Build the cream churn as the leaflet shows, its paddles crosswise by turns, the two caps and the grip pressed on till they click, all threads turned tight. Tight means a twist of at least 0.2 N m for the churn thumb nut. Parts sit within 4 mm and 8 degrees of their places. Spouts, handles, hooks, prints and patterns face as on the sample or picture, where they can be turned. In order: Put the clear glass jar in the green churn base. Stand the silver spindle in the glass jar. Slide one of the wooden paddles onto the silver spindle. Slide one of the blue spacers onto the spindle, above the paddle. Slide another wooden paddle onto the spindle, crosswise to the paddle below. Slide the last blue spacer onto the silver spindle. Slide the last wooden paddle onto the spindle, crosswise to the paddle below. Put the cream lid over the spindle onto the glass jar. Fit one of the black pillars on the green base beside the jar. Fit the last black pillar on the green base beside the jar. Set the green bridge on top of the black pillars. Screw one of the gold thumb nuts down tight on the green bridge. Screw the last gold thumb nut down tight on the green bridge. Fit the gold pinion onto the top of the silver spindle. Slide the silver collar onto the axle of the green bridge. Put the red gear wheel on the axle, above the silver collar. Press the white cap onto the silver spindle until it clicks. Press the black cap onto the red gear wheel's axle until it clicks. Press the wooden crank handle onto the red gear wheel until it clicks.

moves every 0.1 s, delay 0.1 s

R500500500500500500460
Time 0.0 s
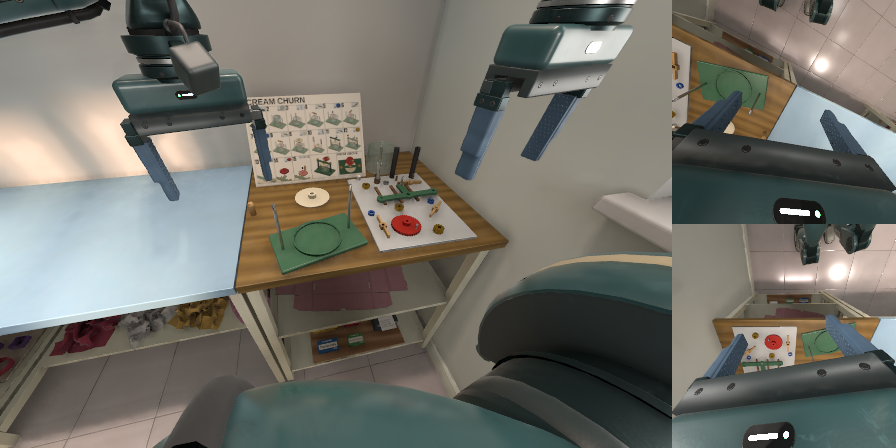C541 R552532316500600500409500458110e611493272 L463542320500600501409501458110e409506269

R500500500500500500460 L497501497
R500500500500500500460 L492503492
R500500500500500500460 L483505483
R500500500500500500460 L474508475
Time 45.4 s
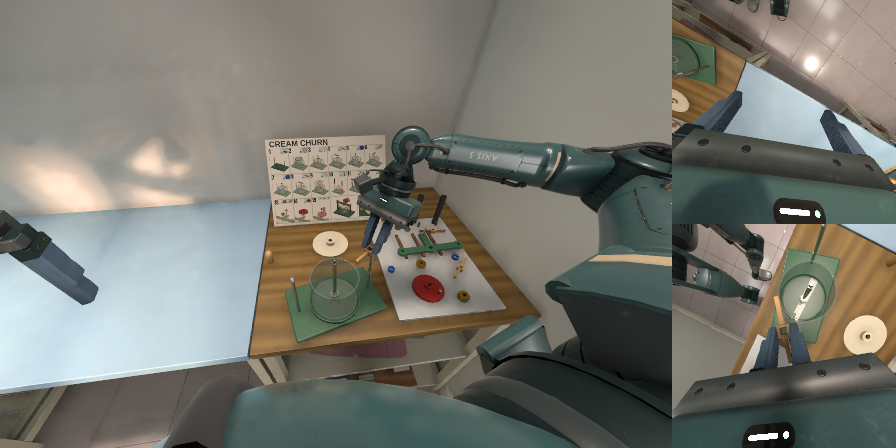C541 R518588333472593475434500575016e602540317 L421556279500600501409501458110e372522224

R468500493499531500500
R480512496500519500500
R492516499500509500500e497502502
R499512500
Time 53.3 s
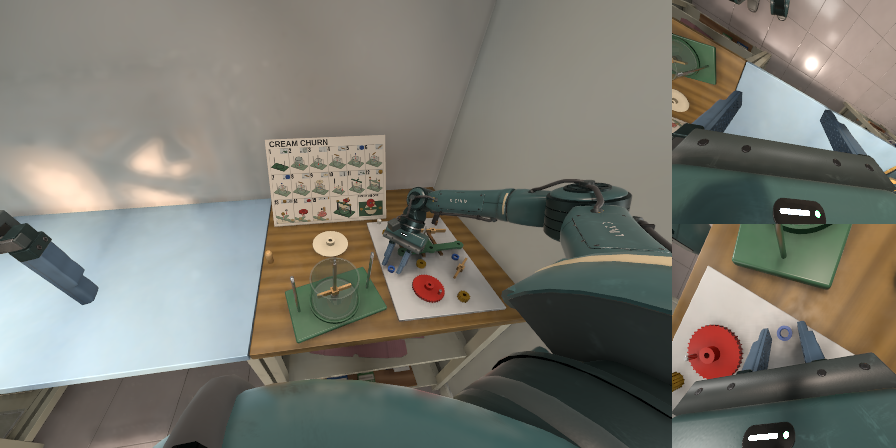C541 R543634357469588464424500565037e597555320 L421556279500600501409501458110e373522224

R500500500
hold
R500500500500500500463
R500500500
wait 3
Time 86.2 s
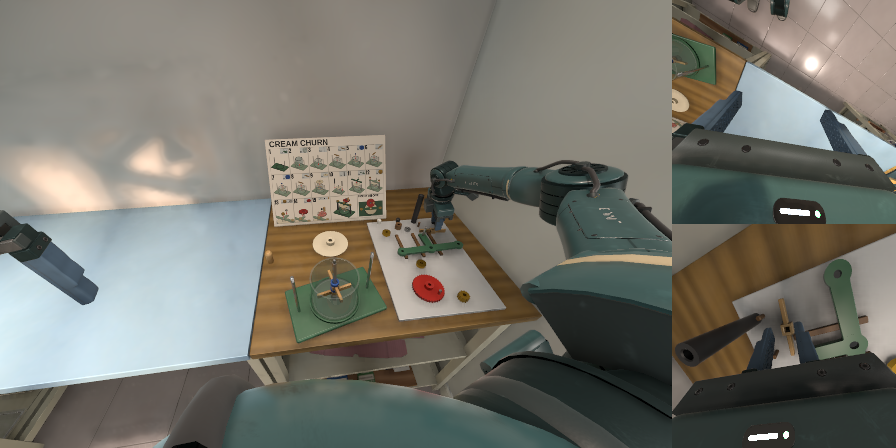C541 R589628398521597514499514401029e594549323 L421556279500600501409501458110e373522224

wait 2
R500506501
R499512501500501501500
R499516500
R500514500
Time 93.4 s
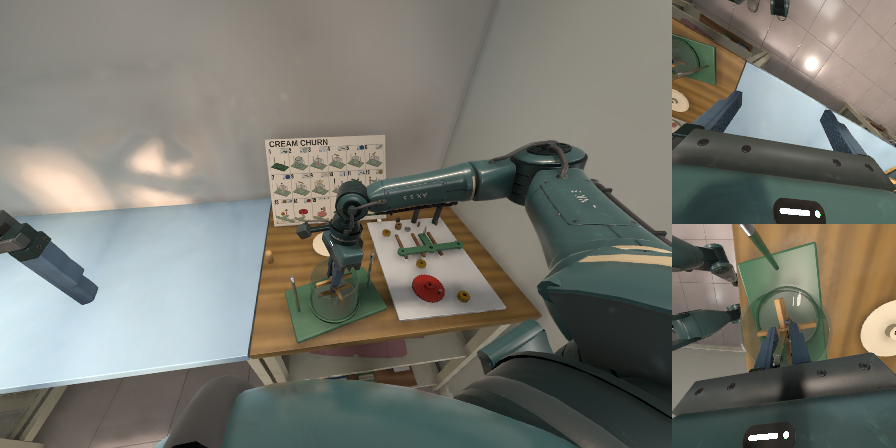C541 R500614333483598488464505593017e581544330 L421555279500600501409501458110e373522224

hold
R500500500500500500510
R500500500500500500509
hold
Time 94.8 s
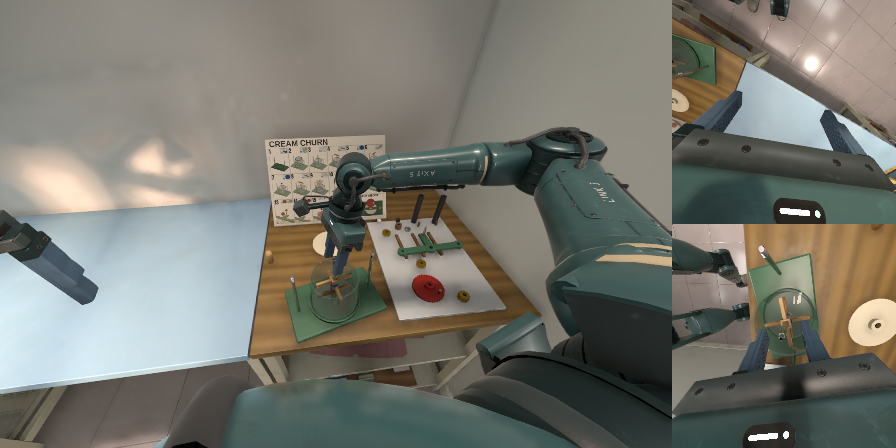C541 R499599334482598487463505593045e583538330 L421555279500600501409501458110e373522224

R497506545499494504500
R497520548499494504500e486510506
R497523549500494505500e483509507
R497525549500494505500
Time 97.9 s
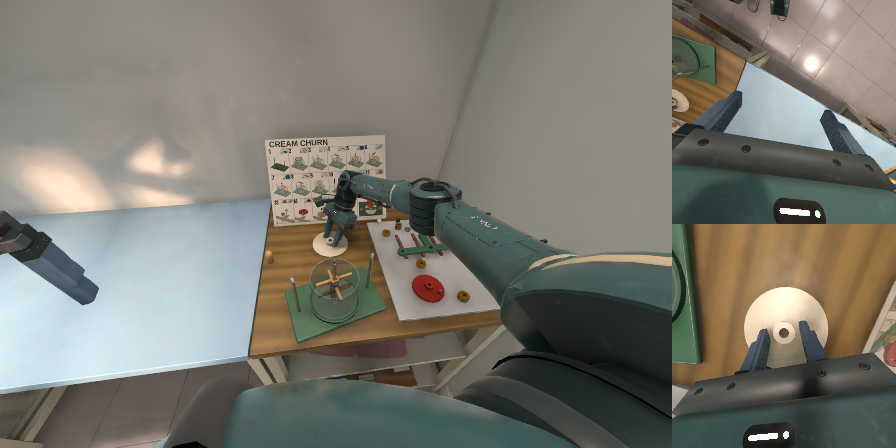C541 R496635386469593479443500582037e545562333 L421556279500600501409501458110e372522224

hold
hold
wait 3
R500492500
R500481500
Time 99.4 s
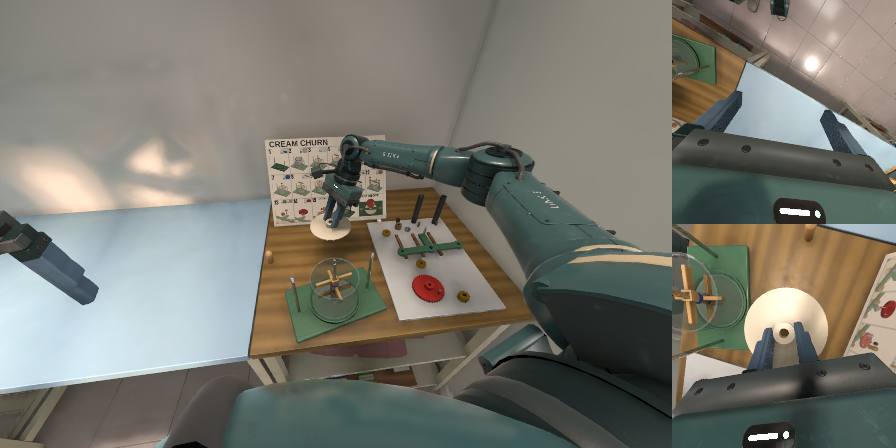C541 R497604373469593479443500582028e569546334 L421556279500600501409501458110e372522224

R503470451e529486491
R503469451
R503469451
R503471452499499500500
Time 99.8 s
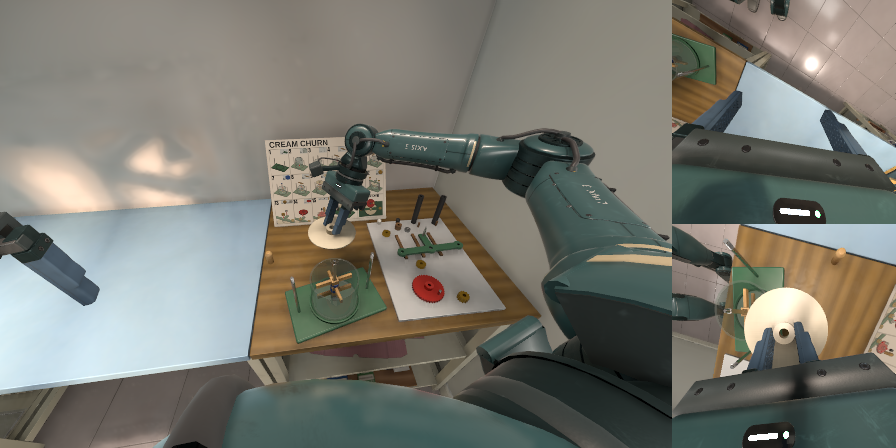C541 R499592353469593479443500582028e582540330 L421556279500600501409501458110e372522224

R503483455
R502495461
R501508475
R500515490
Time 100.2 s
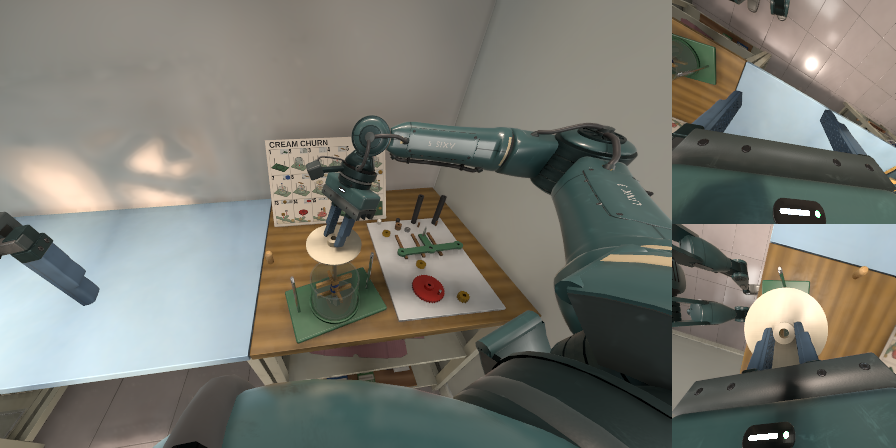C541 R500585335469593478442500582028e588537327 L421556279500600501409501458110e372522224

R500513498
hold
hold
hold
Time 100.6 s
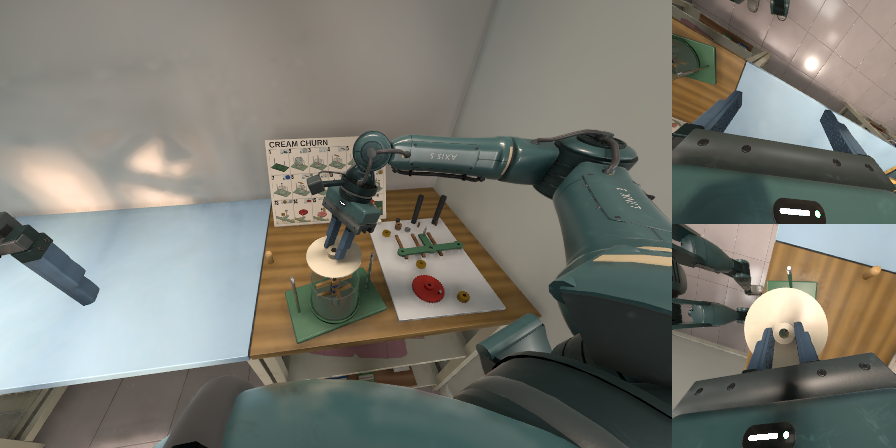C541 R500589332469593478442500582028e589539326 L421556279500600501409501458110e372522224

hold
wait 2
R500503500
R500507501
R500509501
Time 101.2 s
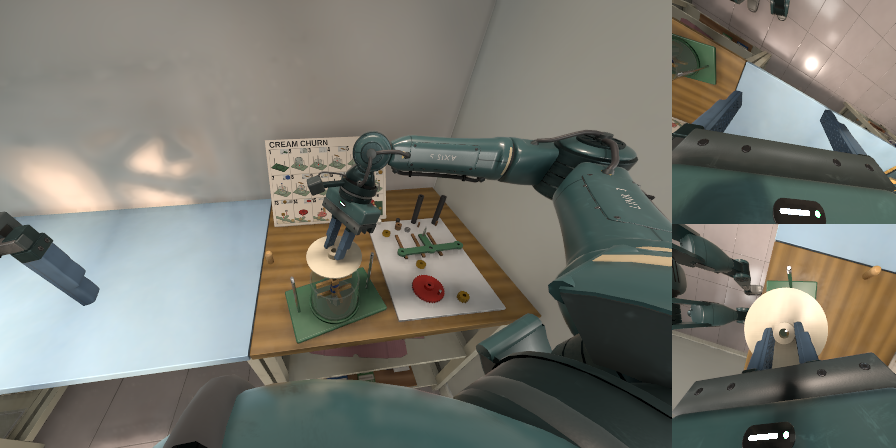C541 R500590332469593478442500582028e589539326 L421556279500600501409501458110e372522224

R499510500
R500511499
R500514499e500502501
R500519500e500503500
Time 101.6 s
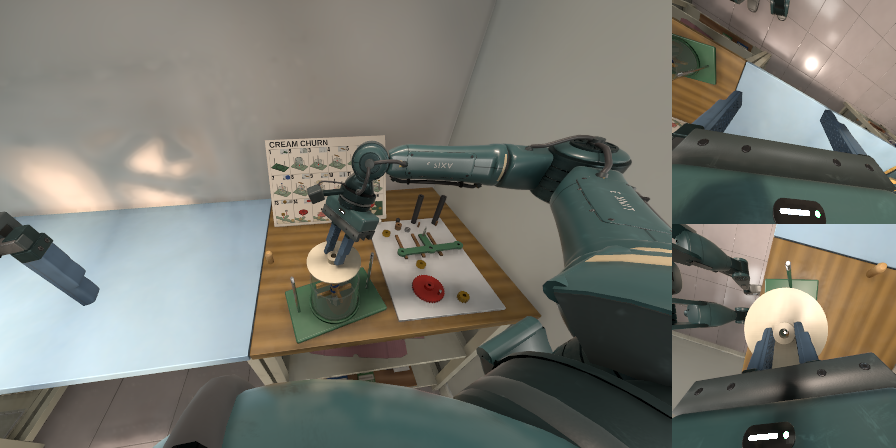C541 R500594332469593478442500582028e589541326 L421556279500600501409501458110e372522224

R500524501
R500526500
R500524500
R501518500
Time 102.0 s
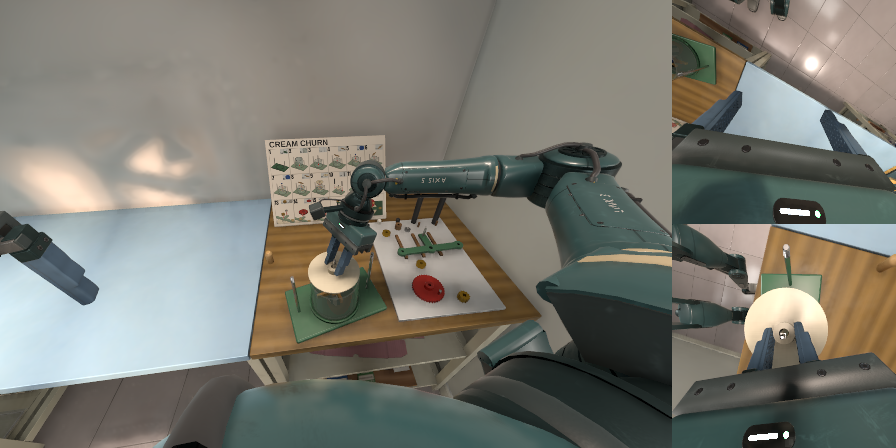C541 R500604332469593478442501582028e588543327 L421556279500600501409501458110e372522224

R501512500
R500506500
hold
R500500500
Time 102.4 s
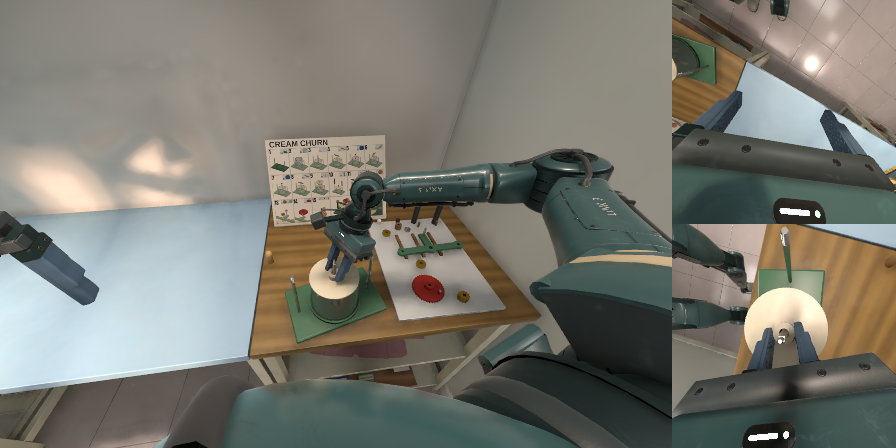C541 R500609332469593478442500582028e588546327 L421556279500600501409501458110e372522224

hold
R500500500500500500510
R500500500500500500509
hold
hold
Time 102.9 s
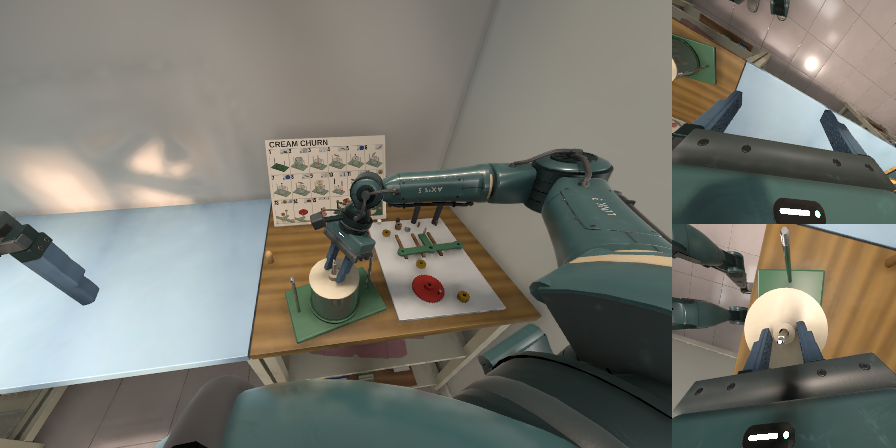C541 R500609332469593478442500582038e588546327 L421556279500600501409501458110e372522224

hold
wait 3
R500491501
R502482503500501499500
R511474512500506499500
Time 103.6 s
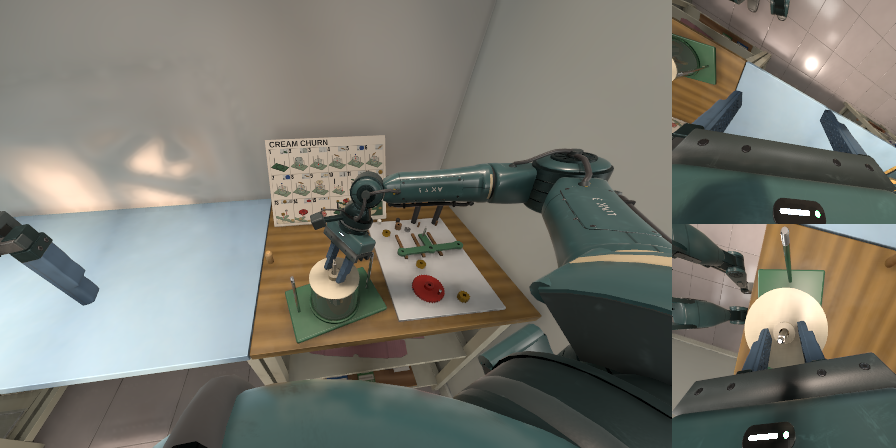C541 R500608333470593478442501582037e588545327 L421556279500600501409501458110e372522224

R521473523500511499500
R530481533500515498500
R535490539500518497500
R537497542500519497500e517495488
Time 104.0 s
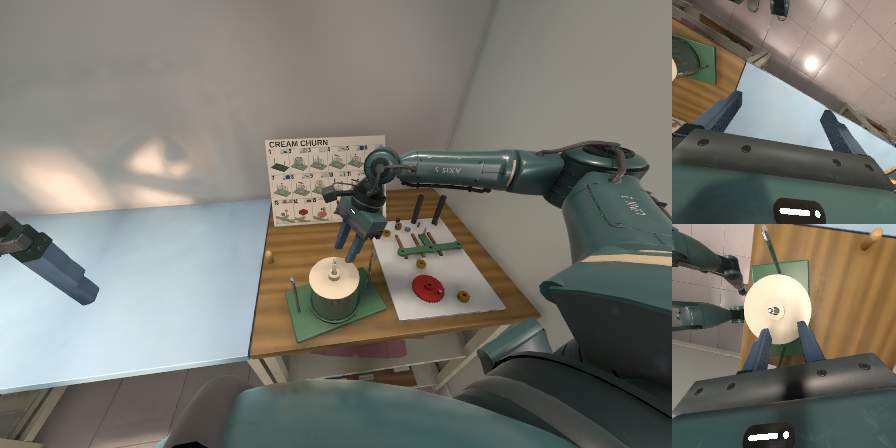C541 R507598341468593482454501589037e594542323 L421556279500600501409501458110e372522224

R538498542500520497500
R538497542500520497500
R538497542500519497500
R538497542500519497500
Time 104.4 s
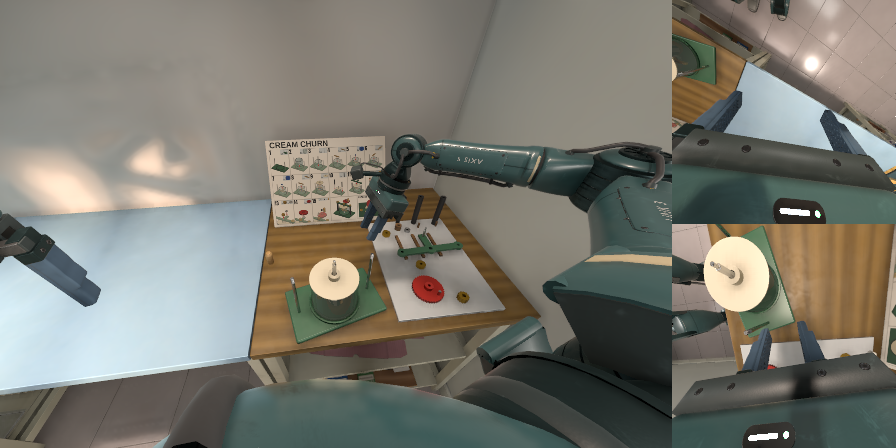C541 R521597356468594490477503597037e600541319 L421556279500600501409501458110e372522224

R538498542500520497500
R538498542500520496500
R538497542501519496500
R538497542501519497500
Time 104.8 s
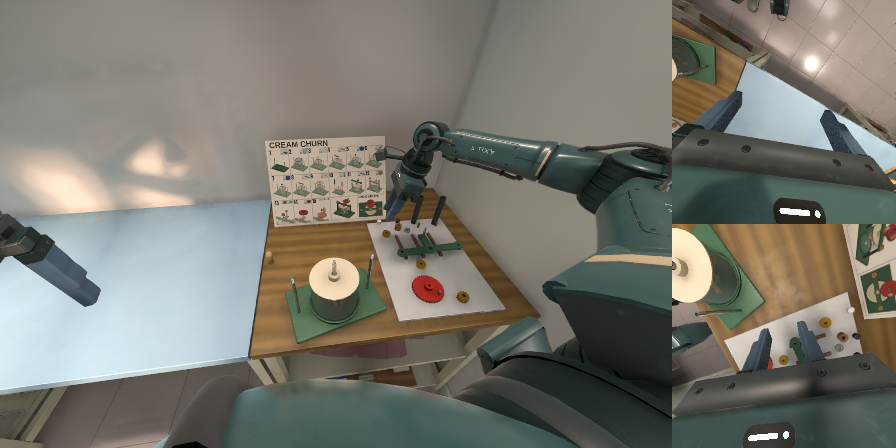C541 R539596375470596499509504600037e602541317 L421556279500600501409501458110e372522224

R538497541500520497500e492496507 Le501500500
R538497541500520497500e488494509
R538496542501519497500
R538497542501519497500
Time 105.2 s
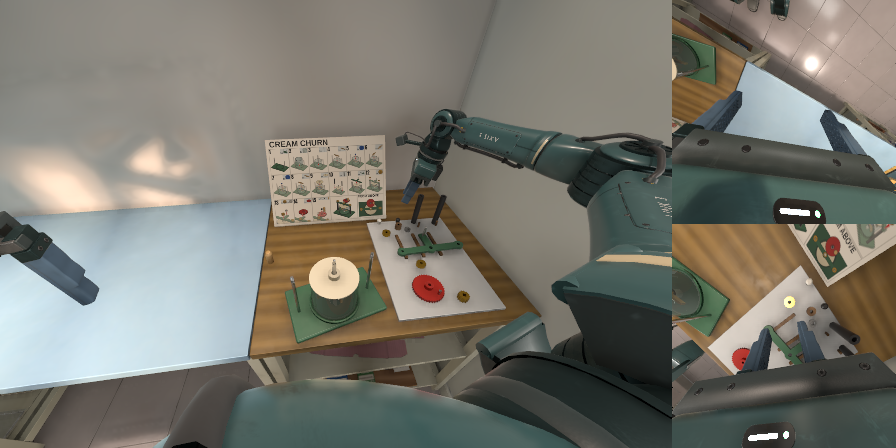C541 R553594390474597505533504594037e598539320 L421556279500600501409501458110e373521224

R537500540500519496500
R533509535500516497500
R525519528501513497500
R515523517501508498500
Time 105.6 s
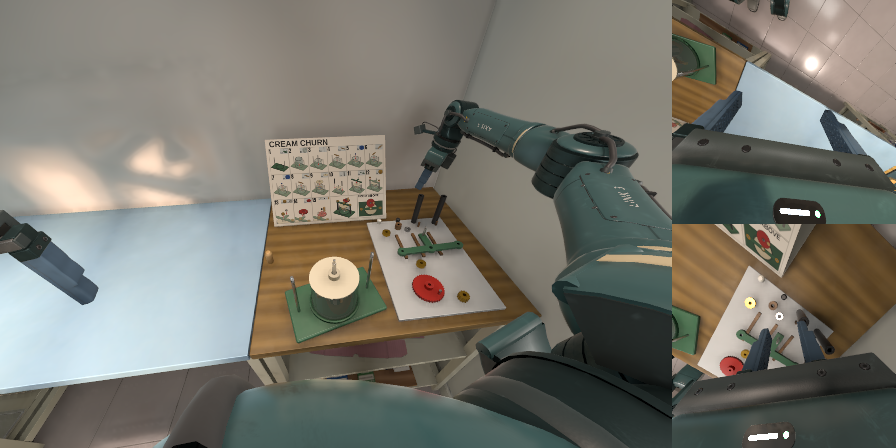C541 R569593407480597511557502582037e587539327 L421555279500600501409501458110e373521224

R506521507
R501514502
hold
hold
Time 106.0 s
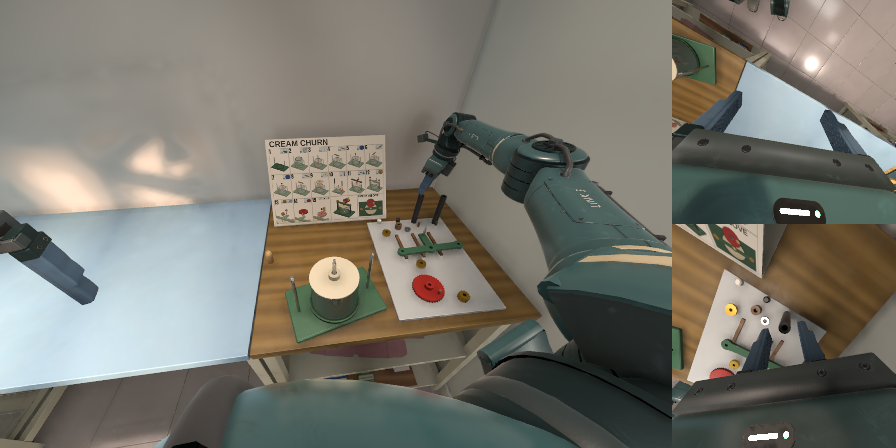C541 R575602412483598513565501576037e581543330 L421556279500600501409501458110e373521224

hold
hold
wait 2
R500506500
R501513499
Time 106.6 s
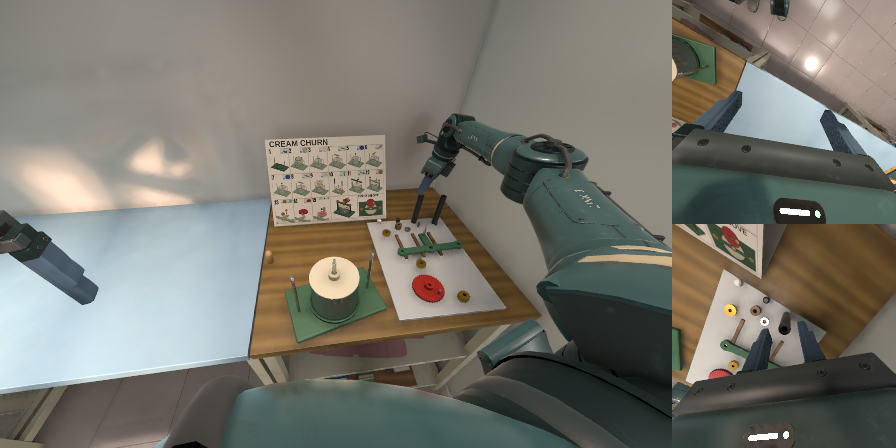C541 R574602413483598514565500576037e581543330 L421556279500600501409501458110e373521224

R500518499
R500519500
R500518500
R500515500
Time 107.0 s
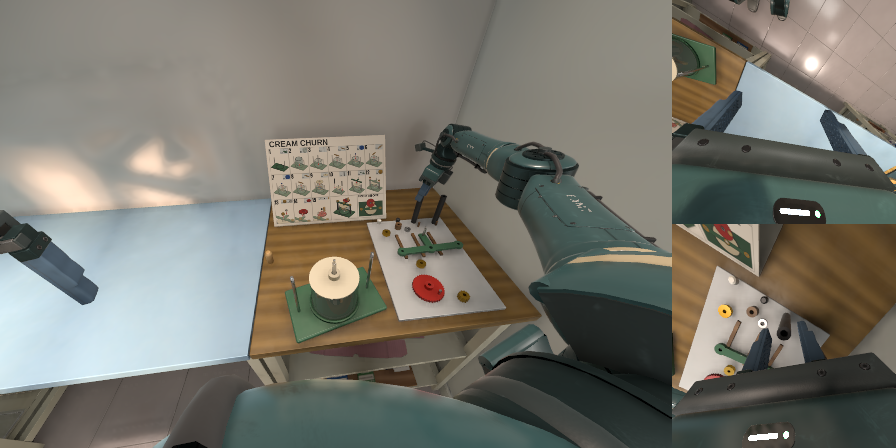C541 R575609412483598513565501576037e580546331 L421556279500600501409501458110e373521224

R500509500
hold
hold
hold
R500500500500500500463
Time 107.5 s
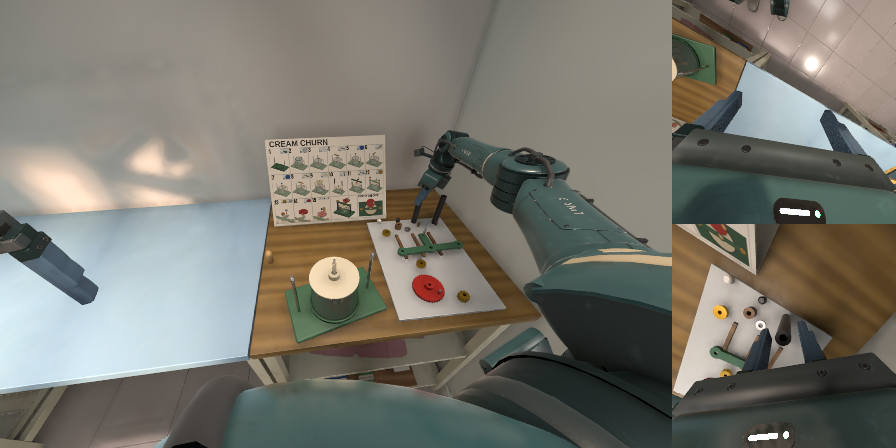C541 R575613412483598514565500576037e578549331 L421556279500600501409501458110e373521224

hold
hold
hold
hold
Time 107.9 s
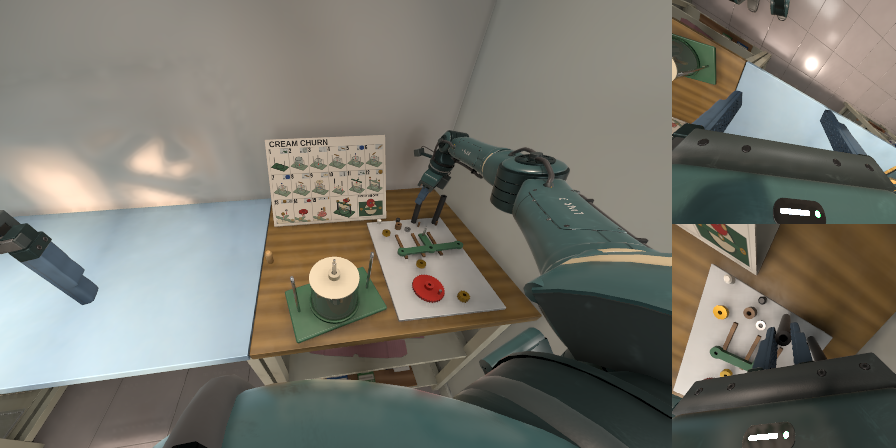C541 R575613412483598514565500576019e578549331 L421556279500600501409501458110e373521224

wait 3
R500491500
R500481500
R499469499
R496463496
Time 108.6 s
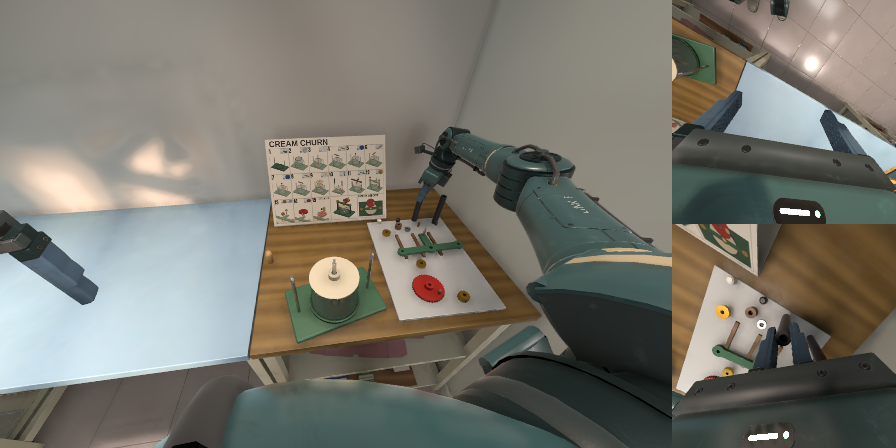C541 R575609412483598514565500576018e580547330 L421556279500600501409501458110e373521224

R487463488
R478468478
R470476470
R464482465
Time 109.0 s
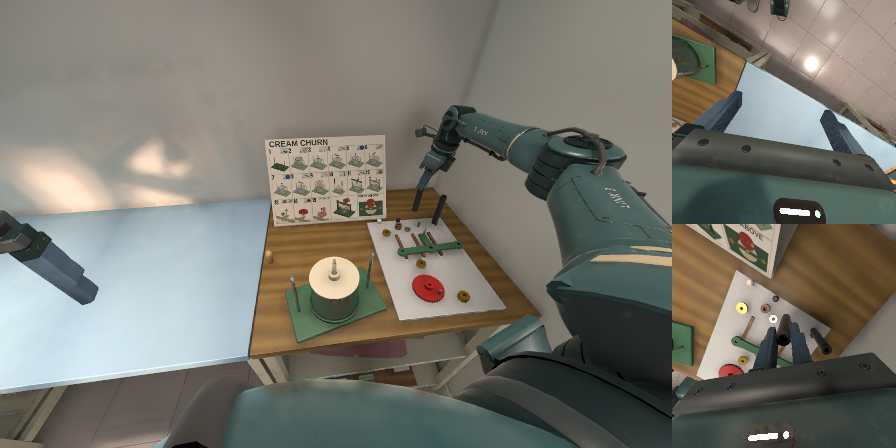C541 R571596409484598514565500576018e589539326 L421556279500600501409501458110e373521224

R460485462
R460486461
R460486460e510493492
R460486461e507493494
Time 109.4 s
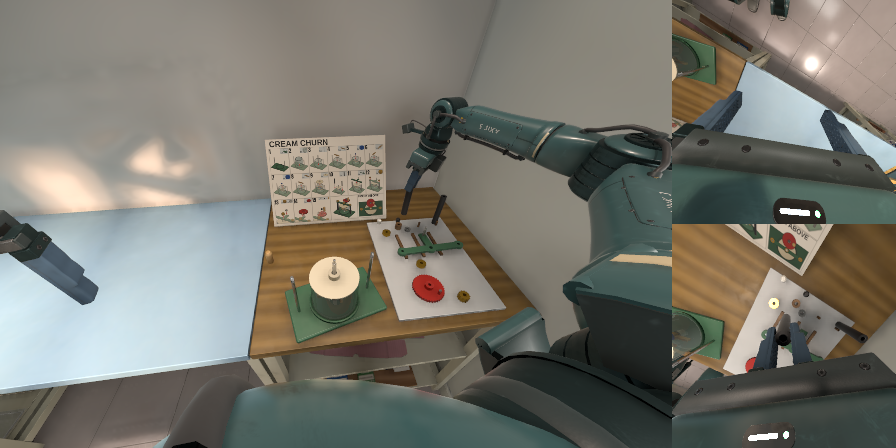C541 R557589395484598514565500576018e599537320 L421556279500600501409501458110e373521224

R459486461499499501500e503494497
R459487461e499494500
R459487461
R460486461
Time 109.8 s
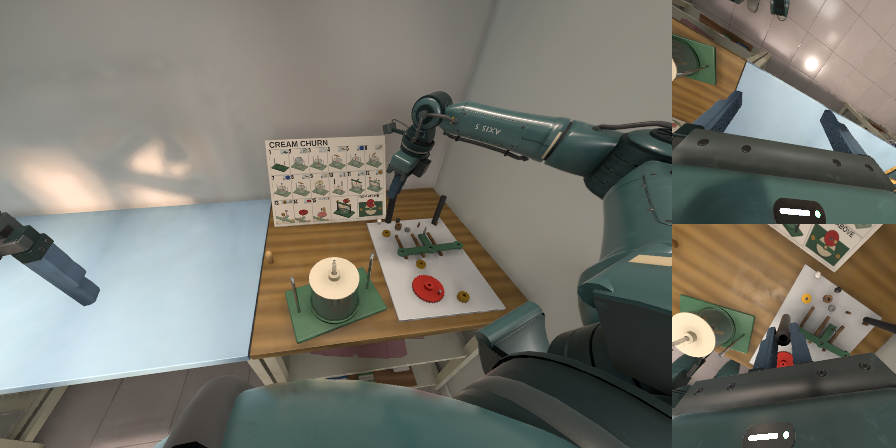C541 R538583377484598513565501576018e601534318 L421556279500600501409501458110e372521224

R460486461
R461486462
R461486462
R460486462
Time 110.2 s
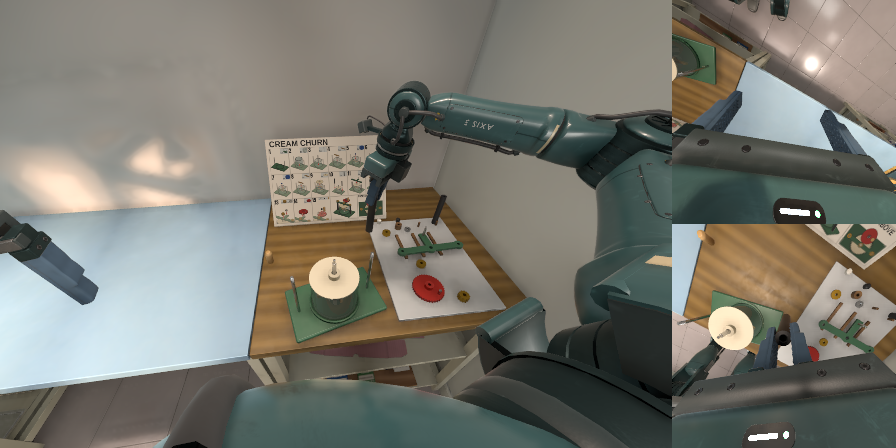C541 R522577361484598513564500576018e597531321 L421555279500600501409501458110e373521224

R460486461e475485513
R460486461e472483513
R461486461e468484513
R461486462e465483512
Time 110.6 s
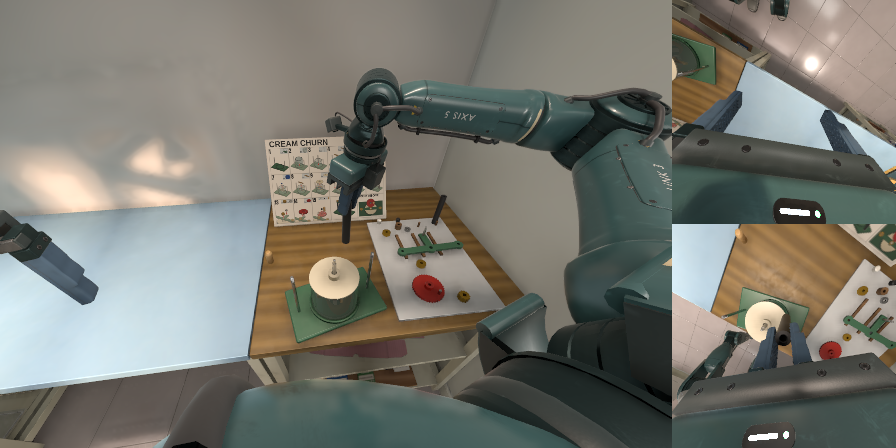C541 R507572347484598513564500576018e587526326 L421556279500600501409501458110e373521224

R461486462
R461486462500499500500
R464495465
R470507471
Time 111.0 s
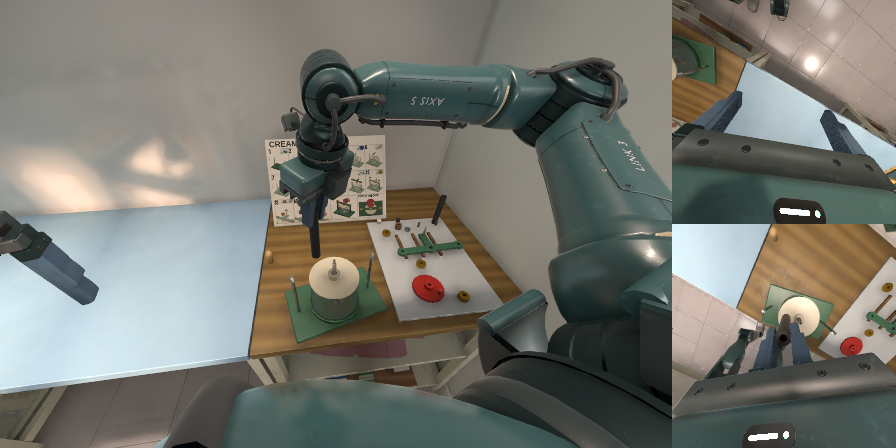C541 R489565329484598513564500577018e571519330 L421556279500600501409501458110e373521224

R481517481
R491520491
R498515498
hold
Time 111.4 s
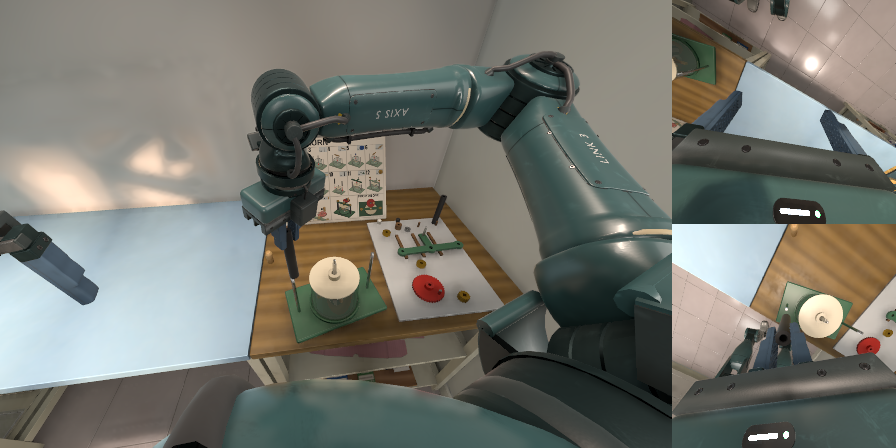C541 R480569321485598513564500577018e560519333 L421556279500600501409501458110e373521224

R500501500
hold
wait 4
R497503505
R494506509
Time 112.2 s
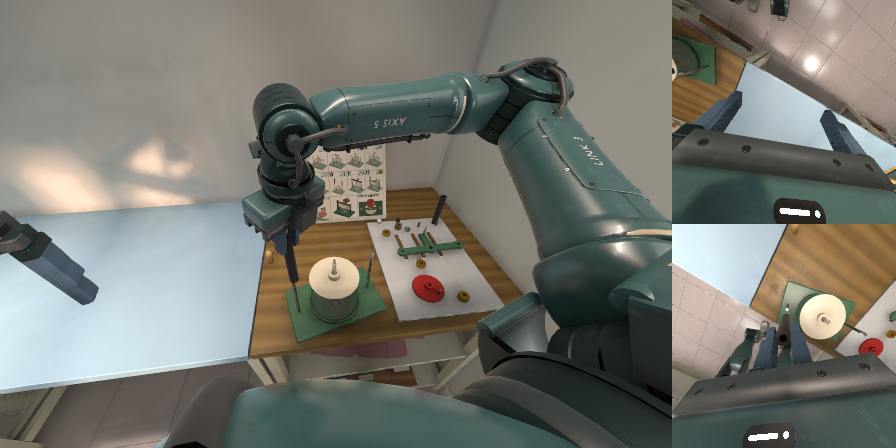C541 R480572320484598513564500577018e560519333 L421556279500600501409501458110e373521224

R494506509
R496504507
R499506503
R500510501e500500500
